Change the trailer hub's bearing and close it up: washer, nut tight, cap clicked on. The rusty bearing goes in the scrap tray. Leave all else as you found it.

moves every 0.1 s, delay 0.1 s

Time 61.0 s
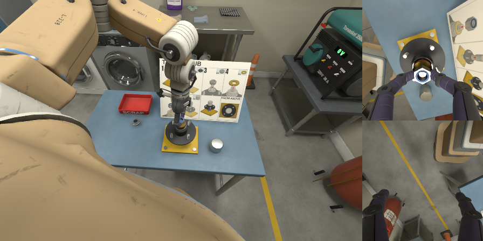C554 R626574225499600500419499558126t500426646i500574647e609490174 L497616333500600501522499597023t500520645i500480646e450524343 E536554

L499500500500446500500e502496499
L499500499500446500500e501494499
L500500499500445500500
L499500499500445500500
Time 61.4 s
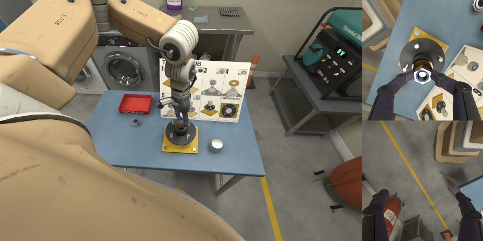C554 R626574225500600500419499558126t500426646i500574647e609490174 L497616333500600500446500584023t500520645i500480646e450523343 E536554

L499500500500445500500e498501501
L499500499500445500500e501495499
L500500499500445500500
L500500499500449499500
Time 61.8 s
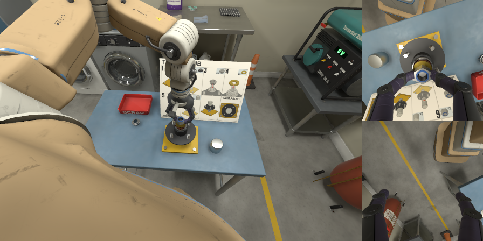C554 R626574225499600500419499558126t500426646i500574647e609490174 L497616333500600500402500520023t500520645i500480646e450523343 E536554

L499500500500468499500
L499500499500487500500
hold
hold
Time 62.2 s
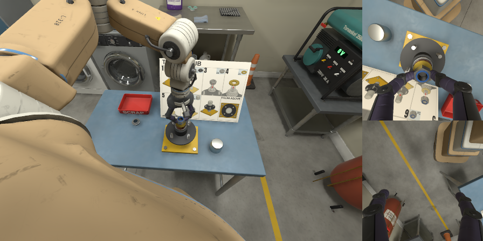C554 R627574225500600500419499558126t500426646i500574647e609490174 L497615333500600500404500471023t500520645i500480646e450524344 E536554

L499495500e499493499
L496488499e496487498
L480483497e481479497
L461484496e463482497
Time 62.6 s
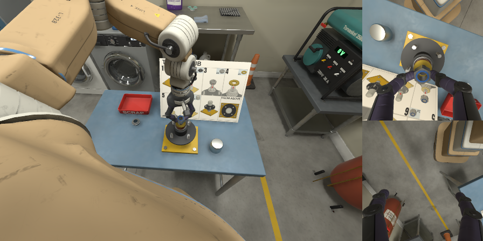C554 R626574225499600500419499558126t500426646i500574647e609490174 L496613333500600500404500471023t500520645i500480646e449522343 E536554

L446496495e449496498
L439512494e445511497
L441529494
L447541494
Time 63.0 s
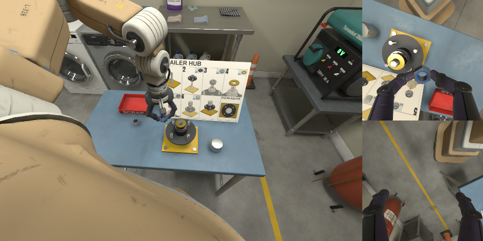C554 R627574225499600500419499558126t500426646i500574647e609490174 L476611331501600500404501471023t500520645i500480646e429519342 E536554

L458550495
Re500499501 L468556496e476540495
L478558497e485542495
L486556498
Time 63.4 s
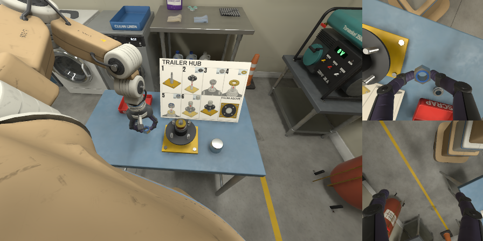C554 R627574225499600500419499558126t500426646i500574647e609490174 L458631329500600500404500471023t500520645i500480646e414534340 E536554

L493544499
L498529499
L499520499
L500515499
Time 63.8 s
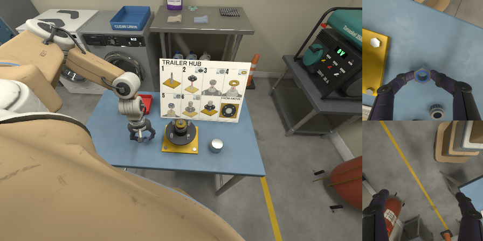C554 R627574225499600500419499558126t500426646i500574647e609490174 L454650329499600500404499471023t500520645i500480646e414547339 E536554

L500509499
hold
hold
L500502500500501500500t500481492i500528487
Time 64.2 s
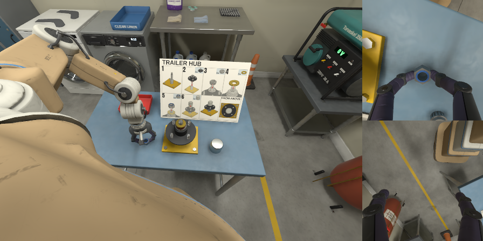C554 R627574225499600500419499558126t500426646i500574647e609490174 L454654329500600500404500471023t500520645i500480646e414549339 E536554

Lt500493498i500510497
Lt500501500i500499500
Lt500503500i500497500
L499502499t500505500i500495500
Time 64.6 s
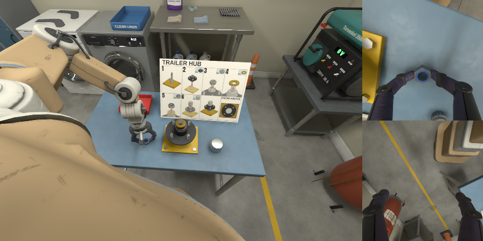C554 R627574225499600500419499558126t500426646i500574647e609490174 L454654329500600500404500472027t500522645i500479646e414549339 E536554

Lt500515501i500485501
L499500499t500517501i500483501
L500497499t500516501i500483501
L500489499t500505500i500487500
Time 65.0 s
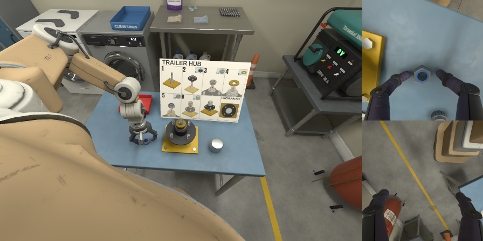C554 R627574225499600500419499558126t500426646i500574647e609490174 L454654329500600500404500472055t500537646i500466646e414548339 E536554

L500478499t500498500i500498500
L501465499t500496500i500504500
L504454500t500497500i500506500
L509449501t500498500
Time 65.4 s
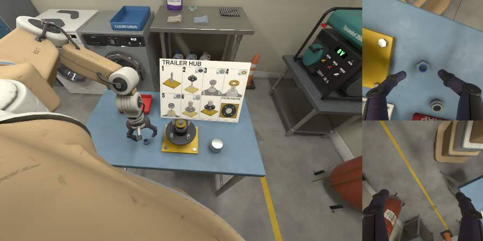C554 R627574225500600500419500558126t500426646i500574647e609490174 L455642329500600500404500472060t500537646i500461646e411544338 E536554

Re500501500 L516446501e509469504
L525446502e522464508
L533452502e533461509
L543461503e545459508
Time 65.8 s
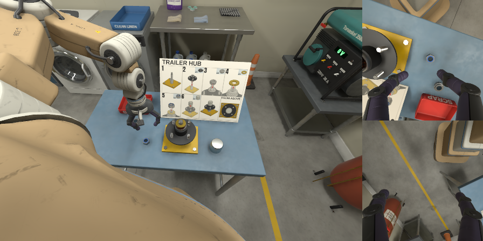C554 R627574225500600500419500558126t500426646i500574647e609490174 L463619330501600500404501472056t500536646i500464646e414531340 E536554

L550471504e553463505
L556483505
L556495504500499500500
L545508503
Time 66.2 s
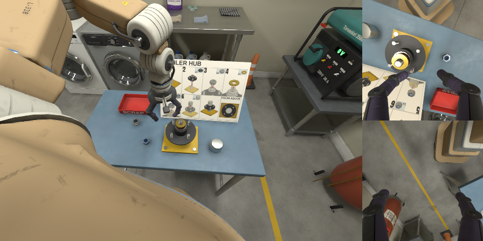C554 R627574225500600500419500558126t500426646i500574647e609490174 L485608332499600500404499472055t500536646i500464646e435517342 E536554

L532518502
L517522501
L504521500
L499520500
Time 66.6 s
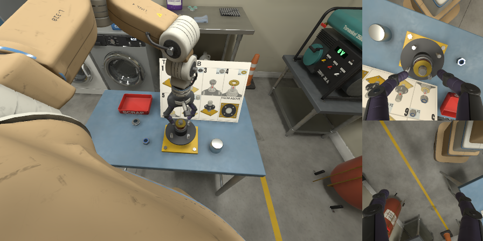C554 R626574225500600500419500558126t500426646i500574647e609490174 L497615333499600500404499471055t500536646i500464646e451521343 E536554

L498519500
L499512500
hold
L499501499
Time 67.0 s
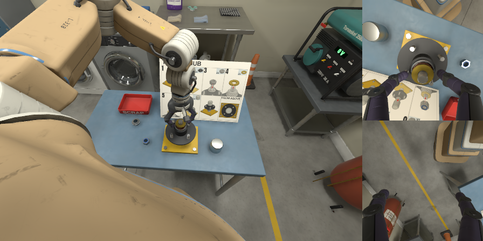C554 R626574225499600500419499558126t500426646i500574647e609490174 L497621333500600500404500471055t500536646i500464646e452525343 E536554

hold
Lt500494500i500506500
L499501500500501500500t500488500i500512500
Lt500495500i500504500
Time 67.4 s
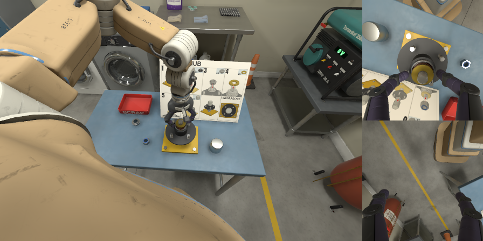C554 R626574225499600500419499558126t500426646i500574647e609490174 L497621333500600500404500471049t500533646i500467646e452525344 E536554

Lt500496499i500507499
Lt500493498i500511497
Lt500489497i500517496
Li500515496
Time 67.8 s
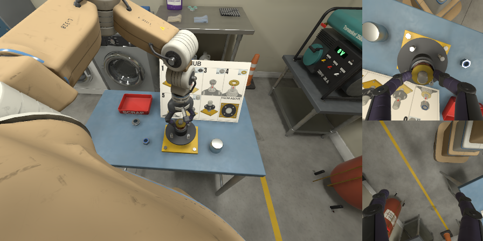C554 R626574225499600500419499558126t500426646i500574647e609490174 L497621333500600500404500472038t500527646i500473646e452525344 E536554

Lt500488497i500516496
L500500499i500515496
L500499499
L499495500
L499485500
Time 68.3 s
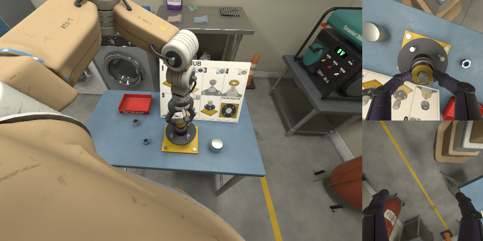C554 R626574225499600500419499558126t500426646i500574647e609490174 L497621333500600500404500472036t500526646i500473646e452525343 E536554

L496474499
L481471497
L462476496
L446492494
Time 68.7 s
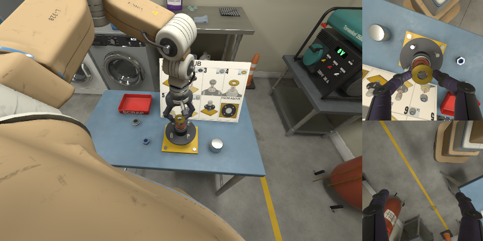C554 R626574225499600500419499558126t500426646i500574647e609490174 L494611333500600500404500472036t500526646i500473646e446520343 E536554

L439508493
L440525494
L447537494
L456549494
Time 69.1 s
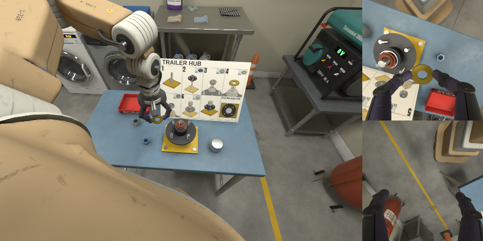C554 R627574225499600500419499558126t500426646i500574647e609490174 L471613331500600501404501472036t500526646i500473646e424523342 E536554

L466556495500500500500
L478558497
L487554498
L493543499
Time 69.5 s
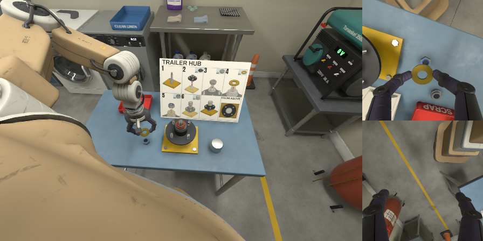C554 R627574225499600500419499558126t500426646i500574647e609490174 L456635329500600500404500472036t500526646i500473646e412538339 E536554

L497530499
L499520499e500515498
L500515499e500513498
L500509500e499508498
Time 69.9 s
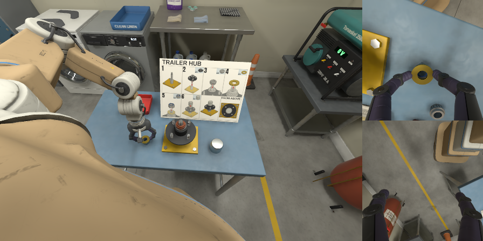C554 R627574225500600500419499558126t500426646i500574647e609490174 L454649329500600500404500472036t500526646i500473646e413546339 E536554

hold
hold
hold
Lt500492498i500512497
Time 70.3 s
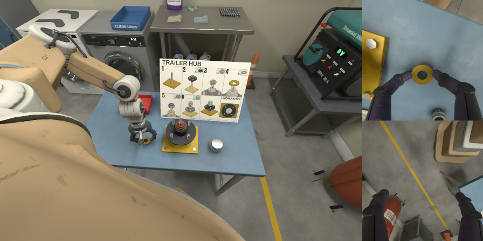C554 R627574225499600500419499558126t500426646i500574647e609490174 L454652329500600500404500472036t500526646i500473646e413548339 E536554

Lt500497499i500504499
Lt500501500i500499500
Lt500503500i500497500
Lt500505500i500495500
Lt500509500i500492500
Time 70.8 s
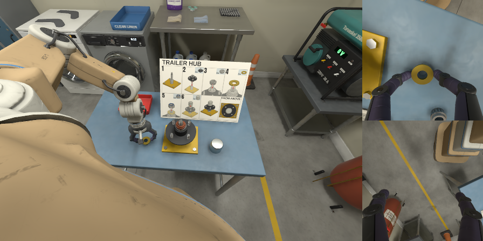C554 R627574225499600500419499558126t500426646i500574647e609490174 L454652329500600500404500472042t500529646i500471646e413548339 E536554

L500499499t500506500i500494500
L500497499i500497500
L499493499
L499486499
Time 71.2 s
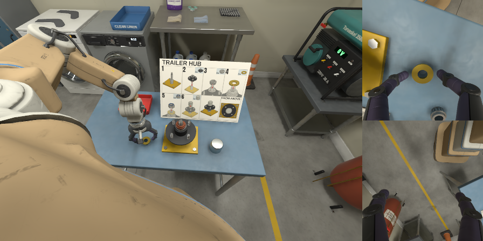C554 R627574225499600500419499558126t500426646i500574647e609490174 L454651329500600500404500472054t500536646i500465646e413548339 E536554

L501471500
L504457500
L510449500
Re500501500 L516446501e511469505
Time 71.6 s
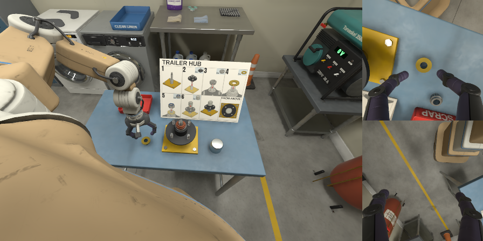C554 R627574225500600500419500558126t500426646i500574647e609490174 L456636329501600500404501472054t500536646i500465646e410542338 E536554

L525447502e524461509
L533451503e535455509
L543460504e546460508
L549471504e552466505
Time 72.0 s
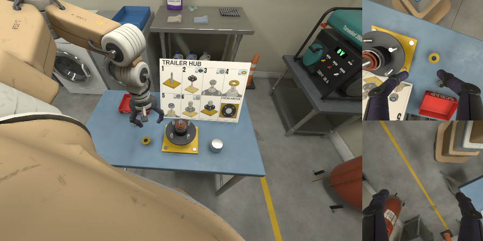C554 R627574225500600500419500558126t500426646i500574647e609490174 L468615330501600501404501472054t500536646i500465646e418527341 E536554

L554483504e556473502
L555495505
L547509504
L533519502500499499500
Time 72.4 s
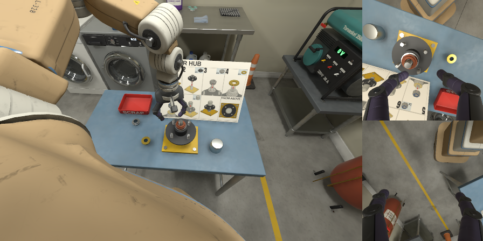C554 R626574225500600500419500558126t500426646i500574647e609490174 L490609333500600500404500472054t500536646i500465646e441516342 E536554

L516523501
L504525500
L499525500
L498523500
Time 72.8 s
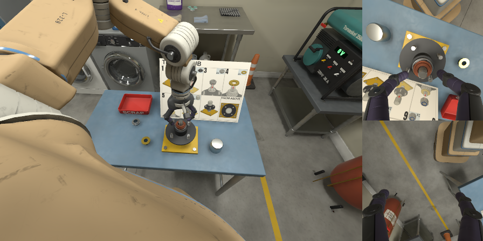C554 R626574225500600500419499558126t500426646i500574647e609490174 L497618333500600500404500471054t500536646i500465646e451522343 E536554

L499515499
L499506499
hold
hold
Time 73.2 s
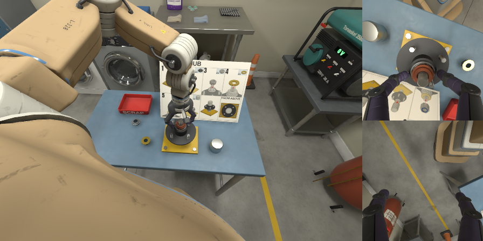C554 R626574225499600500419499558126t500426646i500574647e609490174 L497623333500600500404500471054t500536646i500465646e452526344 E536554

L499500500500501500500t500494500i500506500
Lt500488500i500512500
Lt500489500i500512500
L499501499t500496499i500506499
Lt500496498i500508498
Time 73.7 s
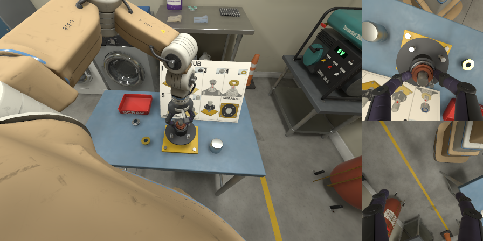C554 R626574225499600500419499558126t500426646i500574647e609490174 L497623333500600500404500472039t500528646i500472647e452526344 E536554

Lt500492498i500512497
Lt500491498i500513497
Lt500490498i500514497
L499500499t500490498i500515496
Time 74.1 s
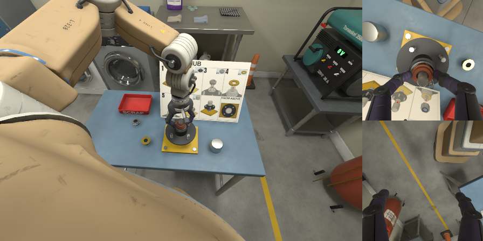C554 R626574225499600500419499558126t500426646i500574647e609490174 L497623333500600500404500472037t500527646i500473646e452526344 E536554

L499499499t500489497i500517495
L499495500t500488497i500518495
L499489500t500487496i500519494
L499478499i500520494
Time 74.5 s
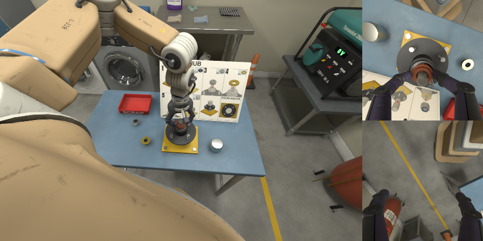C554 R626574225499600500419499558126t500426646i500574647e609490174 L497622333500600500404500472037t500526646i500473646e452525343 E536554

L497470500t500486496i500522493
L483470501t500485495i500523492
L466478503
L451490508t500483494i500525491
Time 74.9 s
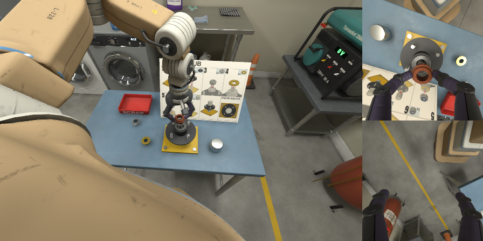C554 R626574225499600500419499558126t500426646i500574647e609490174 L494611333500600500404500472036t500526646i500474646e446519343 E536554

L444503514
L443512519
L445517523
L448520527e455516487
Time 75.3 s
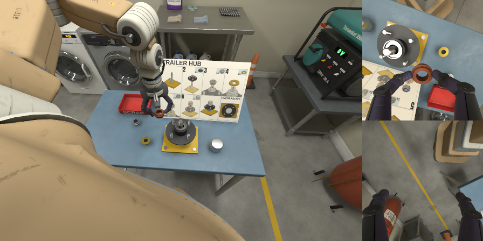C554 R627574225499600500419499558126t500426646i500574647e609491174 L472610339501600500404501472036t500526646i500474646e423521341 E536554

L452522531e464515487
L456525536e472514489
L460526538
L463528541
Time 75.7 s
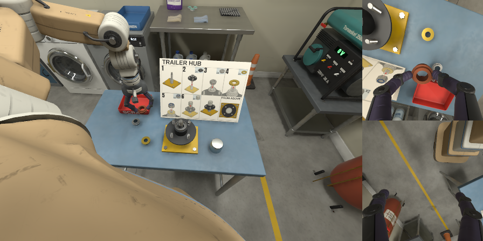C554 R627574225499600500419499558126t500426646i500574647e609490174 L452619352501600499404500472036t500526646i500474646e406528336 E536554

L467529544e502518503
L472530546e512519508
L477533546
L482535546
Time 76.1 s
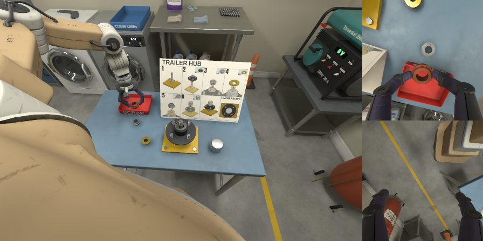C554 R627574225499600500419499558126t500426646i500574647e609490174 L437632370500600499404500472036t500526646i500474646e407535336 E536554

L487535541
L494530529
L499527517
L501521507
